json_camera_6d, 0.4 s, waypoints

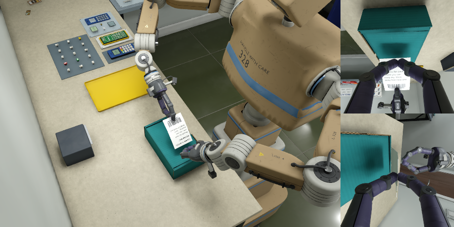R 7 15 1118, 44 89 -11, 25 -24 -94, 0, tips 0 -6 145, 0 6 146. L 66 125 1074, -34 4 94, -86 38 -33, 0, tips 0 8 146, 0 -5 146. Base. Camera 1053, 2 -63 -78
{"right": {"position": [0.007, 0.015, 1.118], "rotation": [0.861, -0.388, 0.329, 0.252, -0.236, -0.938], "gripper": 0.000, "thumb": [0.000, -0.006, 0.145], "index": [0.000, 0.006, 0.146]}, "left": {"position": [0.066, 0.125, 1.074], "rotation": [0.373, 0.923, 0.090, -0.865, 0.381, -0.326], "gripper": 0.000, "thumb": [0.000, 0.008, 0.146], "index": [0.000, -0.005, 0.146]}, "base": [0.000, 0.000, 0.000]}

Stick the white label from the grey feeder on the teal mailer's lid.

{"right": {"position": [0.007, 0.014, 1.119], "rotation": [0.860, -0.389, 0.331, 0.253, -0.238, -0.938], "gripper": 0.000, "thumb": [0.000, 0.000, 0.142], "index": [0.000, -0.005, 0.141]}, "left": {"position": [0.066, 0.125, 1.074], "rotation": [0.373, 0.923, 0.090, -0.865, 0.381, -0.327], "gripper": 0.000, "thumb": [0.000, 0.006, 0.145], "index": [0.000, -0.001, 0.145]}, "base": [0.000, 0.000, 0.000]}
